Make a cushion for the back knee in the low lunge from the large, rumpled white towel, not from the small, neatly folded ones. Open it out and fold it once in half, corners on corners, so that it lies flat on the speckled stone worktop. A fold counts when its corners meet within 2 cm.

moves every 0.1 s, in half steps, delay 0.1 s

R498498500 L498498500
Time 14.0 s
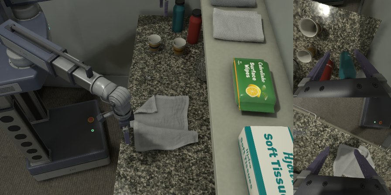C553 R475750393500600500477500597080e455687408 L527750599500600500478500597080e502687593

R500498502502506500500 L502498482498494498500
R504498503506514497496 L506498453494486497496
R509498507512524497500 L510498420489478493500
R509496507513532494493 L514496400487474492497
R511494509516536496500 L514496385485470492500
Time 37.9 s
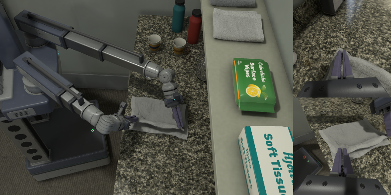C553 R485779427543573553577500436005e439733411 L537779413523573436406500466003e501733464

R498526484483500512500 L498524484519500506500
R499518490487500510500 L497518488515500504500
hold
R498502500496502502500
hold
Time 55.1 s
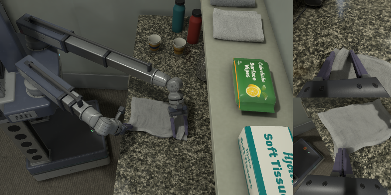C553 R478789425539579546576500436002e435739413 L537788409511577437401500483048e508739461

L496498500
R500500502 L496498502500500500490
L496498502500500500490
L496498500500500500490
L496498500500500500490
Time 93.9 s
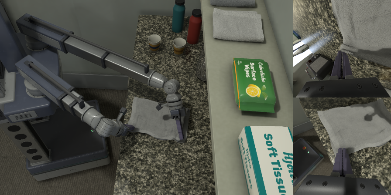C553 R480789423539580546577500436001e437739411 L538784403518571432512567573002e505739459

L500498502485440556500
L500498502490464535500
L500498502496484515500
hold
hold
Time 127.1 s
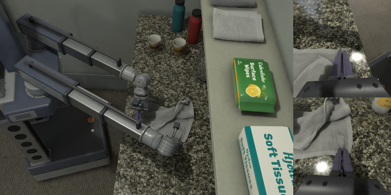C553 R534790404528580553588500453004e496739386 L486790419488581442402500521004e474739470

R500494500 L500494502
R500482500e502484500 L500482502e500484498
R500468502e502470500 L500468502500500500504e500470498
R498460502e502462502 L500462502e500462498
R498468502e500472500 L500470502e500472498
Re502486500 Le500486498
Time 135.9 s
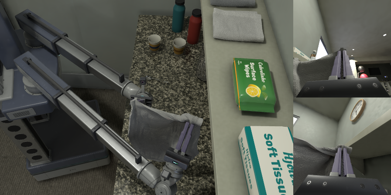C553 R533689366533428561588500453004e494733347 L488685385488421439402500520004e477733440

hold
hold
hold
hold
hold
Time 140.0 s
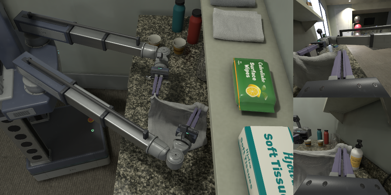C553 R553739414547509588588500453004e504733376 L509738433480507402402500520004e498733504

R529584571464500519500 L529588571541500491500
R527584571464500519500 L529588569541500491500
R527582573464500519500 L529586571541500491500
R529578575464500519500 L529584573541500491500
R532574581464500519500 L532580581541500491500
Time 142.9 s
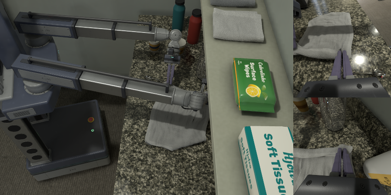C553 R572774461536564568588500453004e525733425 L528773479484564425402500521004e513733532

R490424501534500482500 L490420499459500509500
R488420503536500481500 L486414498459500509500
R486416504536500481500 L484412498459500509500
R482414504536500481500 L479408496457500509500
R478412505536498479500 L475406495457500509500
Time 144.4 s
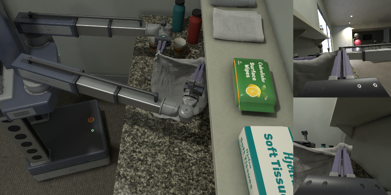C553 R559718463534474590594500465004e514733416 L513713475481467408402500520004e499733536

R477418507536500485500 L475412497457500507500
R478422505535500488500 L477416497457500507500
R480426504535500488500 L477422497459500509500
R482432504533500488500 L479428496461500509500
R484442504529500488500 L482440498465500506500
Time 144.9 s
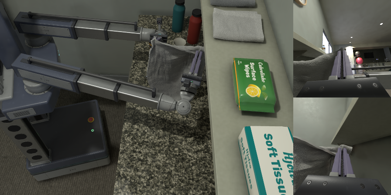C553 R555700464530447579594500465004e512733424 L507694474484437424402500521004e492733526

R486452504523500491500 L486448498468500506500
R488462503519500492500 L488460499474500505500
R490470503515500494500 L490468499480500504500
L494480503488500503500
R496490502
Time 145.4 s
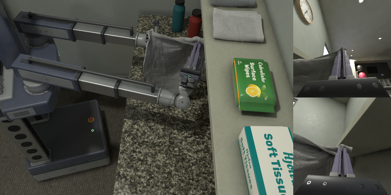C553 R552691464526432569594500465004e512733429 L505685473488421439402500520004e488733518

R498496502
hold
hold
hold
hold
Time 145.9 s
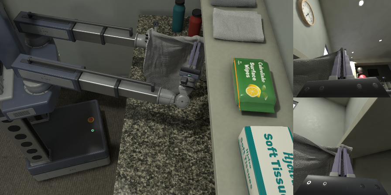C553 R552691464526432568594500465004e512733429 L505684473488421440402499520004e488733518

hold
hold
hold
hold
hold
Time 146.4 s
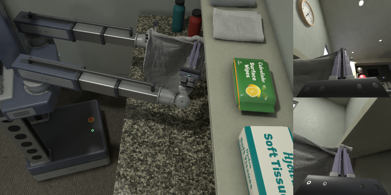C553 R552691464526432568594500465004e512733429 L505684473488421440402499520004e488733518

hold
hold
hold
hold
hold
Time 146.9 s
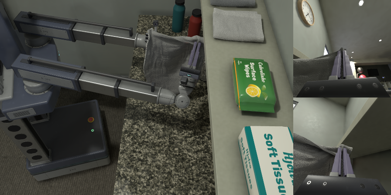C553 R552691464526432568594500465004e512733429 L505684473488421440402499520004e488733518

hold
hold
hold
R493506479494500501500 L494508483508500497500
R490520455486500504500 L491522461518500496500
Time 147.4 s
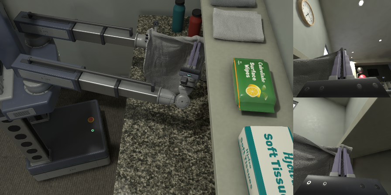C553 R552691464526432568594500465004e512733428 L505684473488421440402499520004e488733518

R487536431479500507500 L488538437527500493500
R487546425473500509500 L487550429533500492500
R487556425469498512500 L487562429539500491500
R487564429465498512500 L488572435543500491500
R488570435464500515500 L489578441543500491500
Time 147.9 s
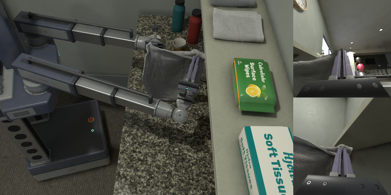C553 R550701448530448580594500465004e508733406 L503695458484439423402500520004e489733514

R488574439463500513500 L489582443543500491500
R489576441464500515500 L489584445543500491500
R489578443463500513500 L489586447543500491500
R487582443462500515500 L489590447543500493500
R487584443461500513500 L489590447543500493500
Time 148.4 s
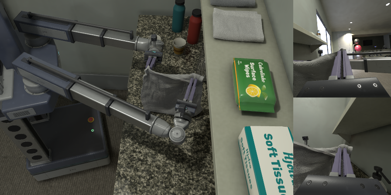C553 R547719433535477591593500464004e504733388 L500715445480470407402500521004e489733510

R488584439462498515500 L489592445543500491500
R488586435462498515500 L489594441543500491500
R487586431462500515500 L488594437543500491500
R487586429461500513500 L488594437543500491500
R487586429459500513500 L488594437543500491500
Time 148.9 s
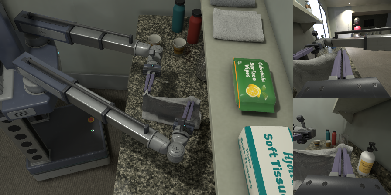C553 R545740417535509593594500465004e502733373 L498737430479505402402500521004e487733499

R487586431460498515500 L490592439543500491500
R488584433460500515500 L490592437543500491500
R488580433462500515500 L488588437543500491500
R487578431462500515500 L488586437543500491500
R487576429462500515500 L488582437543500491500
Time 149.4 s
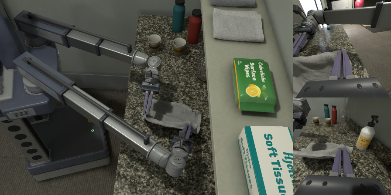C553 R542760401532541585594500465004e502733363 L496758415481539410402500521004e485733481

R487574423460504515500 L489580429543500491500
R486570417460508515500 L489576425543500491500
R483562413464512515500 L488568421541500491500
R483554413465514514500 L486558421537500491500
R484544417471514514500 L487546425531500492500
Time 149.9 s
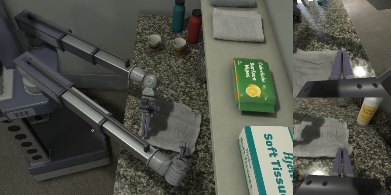C553 R539776381529568567592500460004e501733356 L493776397484568429402500521004e482733454

R487534425475510511500 L488536433525498493500
R490522439483508508500 L491524445520498496500
R492514451487506506500 L492516455514500496500
R494506470 L495508472508500499500
R497500488
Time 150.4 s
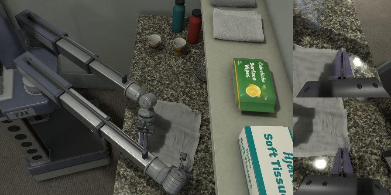C553 R536784366528580553588500453004e500733350 L491784383488580442402500521004e480733436

hold
hold
hold
R500500502496500502500 L500500502504500500500
R500504502493500505500 L500504502508500497500
R500506502493500505500 L500508500508500497500
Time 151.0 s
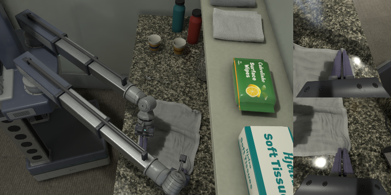C553 R536785365527581552588500453004e501733350 L491785382488582443402500521004e480733435

R498504502492500503540 L498506500508500497540
R498502500494500503540 L498504502504500500540
R498498502496500500540 L498500502502500500540
R500496500498500500540 L500498502500500500540
R498496502500500500540 L500498502500500500536
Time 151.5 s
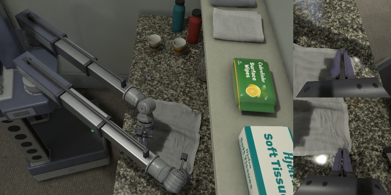C553 R536786365526584548588500453010e501733352 L491786382489584447402500521018e479733433

R498496500500500500535 L500496502
R498494502502500500500 L500494502498500500500
R500486502506500497500 L500488502492500501500
R500478502511500495500 L498480502486500504500
R498470498517500490500 L499472504480500504500
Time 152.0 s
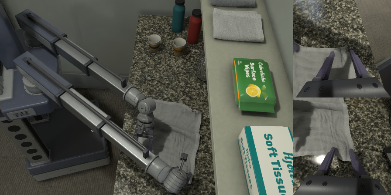C553 R536785365526582550589500453050e501733350 L491785382489583445402500521050e480733435

R496462497521500489500 L499464506476500505500
R493460493523500487500 L501460512474500505500
R493460489521500489500 L504460518476500505500
R488464481517500490500 L505466526480500504500
R487470477513500492500 L503472528484500502500
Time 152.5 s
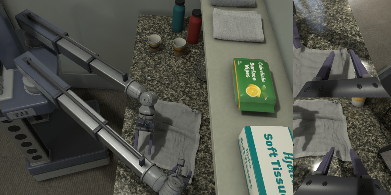C553 R535778363533571562588500453050e496733341 L492778385485571431402500521050e481733445

R490480483 L503482522
R495488493504500500500 L501490510496500500500
hold
hold
hold
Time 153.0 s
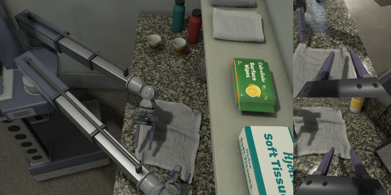C553 R533776360535567566588500453050e494733337 L492776388485567428402500521050e482733449

hold
R507490525502498498496 L504492530496502500500
R514482551505498495500 L507486558494502501495
R524478580509496495500 L513482589490504503500
R526478594507494495500 L517480603490504503494
R531482603508492497496 L522482610492504503500
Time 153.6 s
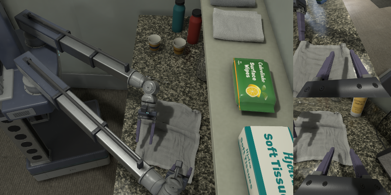C553 R537773370535563569589500455046e497733346 L494774399483564425403500522050e485733463

R534486609506492497496 L522486614494504501500
R538488612504492500496 L522490612496506500496
R538494612500492500496 L523494608
R538500612498492500496 L527498604500504500497
R538504612494492501496 L526502600502504500495
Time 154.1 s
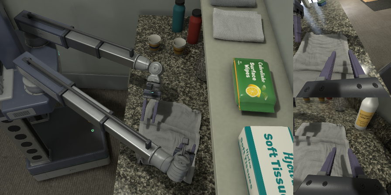C553 R545772395531561573592500461035e507733368 L500772425480561423403500526037e490733486

R538510610492492503496 L528506595504504500500
R539514608490492503496 L527508591506504499500
R539520606487492506496 L527510589508502497500
R537526602483492506496 L525512586510504497500
R531534587477494507496 L517514574510504497500
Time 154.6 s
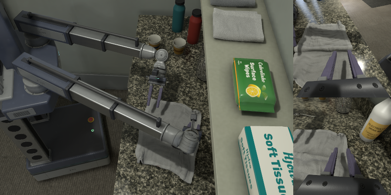C553 R555776420524567570595500467026e519733392 L506774446479564426404500528035e496733503

R522538566473494507496 L511514557510504497500
R513538543473496507496 L503512538510504497500
R507532527475498507496 L501510526508502497500
R504524516479500507496 L500508516506502499500
R501518510482500504496 L499504510504500500500
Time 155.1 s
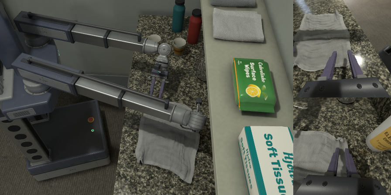C553 R559785433517581555596500471015e525733409 L509777457478570432405500531035e498733508

R499508504490500503496
R498502502496500500496
R498498502498500500497
hold
R498496502500500500500 L498498502
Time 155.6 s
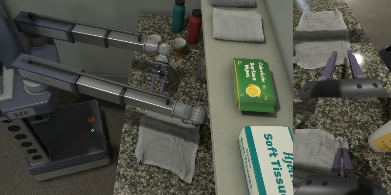C553 R559787434515585550596500471006e526733412 L509778458478571433405500531035e498733508

hold
R498496500500500500497
R500504504494500501500
R503510508488500503500
R504510514488500503500
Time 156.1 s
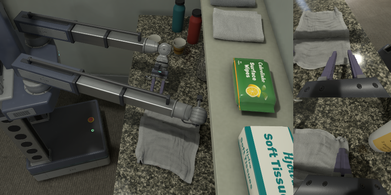C553 R560788434515586549596500471000e527733413 L509778458478571433405500531035e498733508

R504506516492500503500
R505500522496500500500
R505498528
R506498532
R506496534
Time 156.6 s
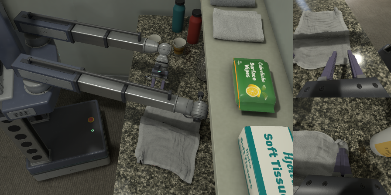C553 R561789438514589544596500471000e529733420 L509778458478571433405500531035e498733508

R506494534502500500500
R506494535
R508494535502500500500
R508494535
R510494535
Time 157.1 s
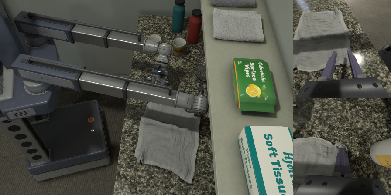C553 R563789446514588545596500471000e531733426 L509778458478571433405500531035e498733508

R509496537
R508494535502500498500
R506490530506500497520
R504478520515500494500
R504466514525500493526
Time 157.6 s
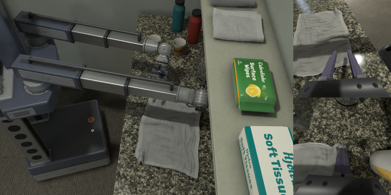C553 R565788453515587548596500471000e532733430 L509778458478571433405500531035e498733508

R500454502533500490500
R495448489535500490500
R488454471529500490500
R484462456521500493500
R484476456514500496500
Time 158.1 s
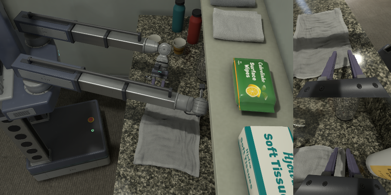C553 R565779451520572566596500471026e528733416 L509778458478571433405500531035e498733508

R487484461
R491492479
hold
R498496500
hold
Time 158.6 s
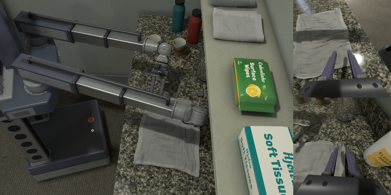C553 R563777444521568570596500471026e526733410 L509778458478571433405500531035e498733508

hold
R500498516498496500496
R502502530496492500500
R504510546492488501500
R504516548488490501500
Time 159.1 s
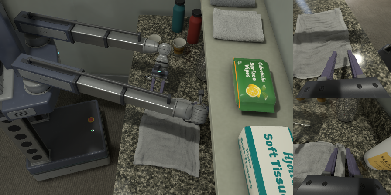C553 R563778448518570569597500475022e528733414 L509778458478571433405500531035e498733508

R503522544484492504496
R502526534480494504500
R500528520478496505496
R499526512478498505500
R499524504478500505496
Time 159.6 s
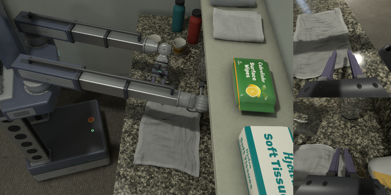C553 R564784455512580558598500479014e532733426 L509778458478571433405500531035e498733508

R499522504478500505500
R498518502480500502497
R498514500484500502500
R498508500488500501497
R498506502492500503500
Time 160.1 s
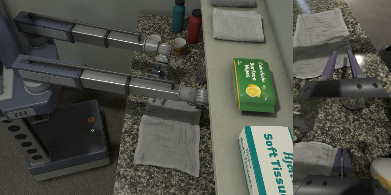C553 R564789455510588546598500479000e533733433 L509778458478571433405500531035e498733508

hold
R498498500498500500500
hold
hold
hold
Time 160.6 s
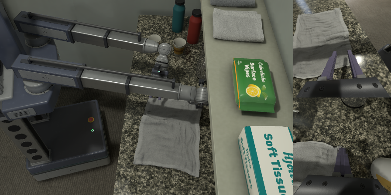C553 R564789455509589545598500479000e534733433 L509778458478571433405500531035e498733508

R498498502498500500500
R498500502
R498500502496500500500
R498500502496500500500
hold
hold
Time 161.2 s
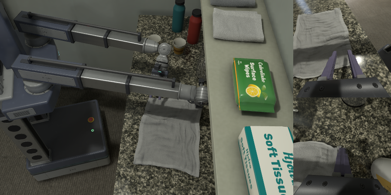C553 R564790456509590543598500479000e534733435 L509778458478571433405500531035e498733508

hold
R498492500506500499500
R498484500512500497533
R500474500522502495500
R498464498528504495500
R495458491530508494500
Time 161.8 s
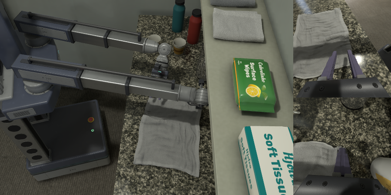C553 R564787455511585551598500479000e532733429 L509778458478571433405500531035e498733508

R492458481529510492500
R491464473521510493500
R490472471515510494500
R492484481
hold
